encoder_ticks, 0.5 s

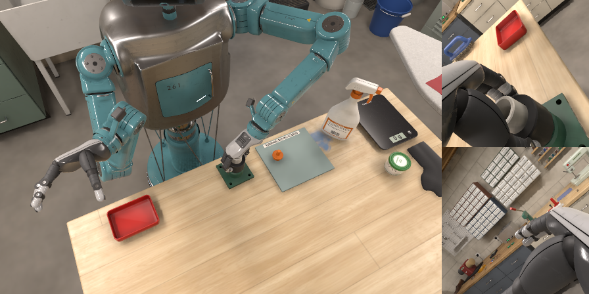R joints 48 15 -11 135 -54 -99 106, 495 -388 389, 94 -33 2, -33 -94 4, 96, tips 15 -12 123, 21 106 124, 4 106 125. L joints 113 34 -116 113 98 -33 -6, 430 36 84, 1 0 -100, -19 98 0, 51, tips 15 -12 124, 21 -79 125, 4 -78 125. Torso joints 280. Base. Camera 834 -241 963, -46 25 -85, 47 88 1
2589,2215,1920,3579,1436,926,3250,96,15,-12,123,21,106,124,4,106,125,3336,2435,733,3339,3161,1676,1983,51,15,-12,124,21,-79,125,4,-78,125,280,0,0,2048

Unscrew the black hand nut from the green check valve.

2589,2215,1920,3579,1436,926,3250,96,15,-12,123,21,106,124,4,106,125,3308,2439,762,3321,3216,1653,1883,54,14,-10,124,21,-81,125,4,-80,125,280,0,0,2048
